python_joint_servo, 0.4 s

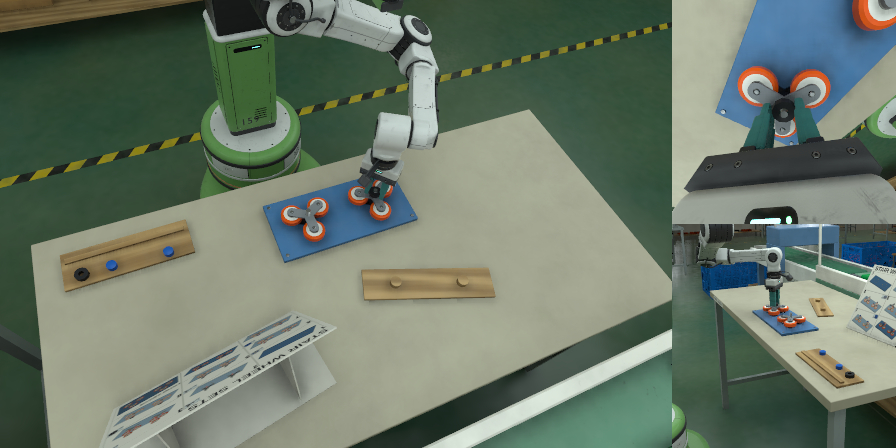R joints -93 66 100 120 -65 -93 -162, 626 152 65, 0 0 -100, -73 -68 0, 31. Torso joints 460. Base. Camera 1209 -295 1041, -45 27 -85, 39 92 8
arm.servo_j([-1.615, 1.160, 1.754, 2.095, -1.127, -1.624, -2.827])
arm.gripper.move(0.031)
torso.move(0.460)
base.move(0.000, 0.000, 0.000)

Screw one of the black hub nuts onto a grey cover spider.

arm.servo_j([-1.573, 1.277, 1.831, 2.087, -1.185, -1.498, -2.106])
arm.gripper.move(0.000)
